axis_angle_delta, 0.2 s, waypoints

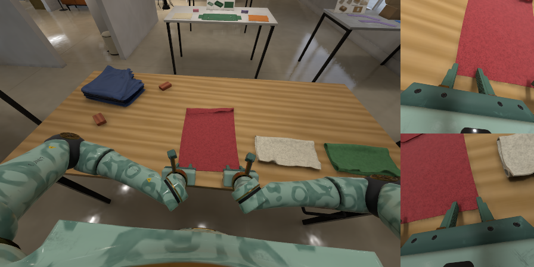R 373 -111 868, 68 2 -74, 2 -100 0, 42. L 365 94 869, 68 1 -74, 2 -100 0, 42. Base. Camera 122 6 1422, 60 5 -80, 8 -100 0

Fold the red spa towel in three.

right position: -0.1 -0.1 -0.7; rotation: 0.09 -0.08 -0.99 0.8
left position: -0.1 0.0 -0.7; rotation: -0.27 0.64 -0.72 0.1
base: 0.0 0.0 0.0
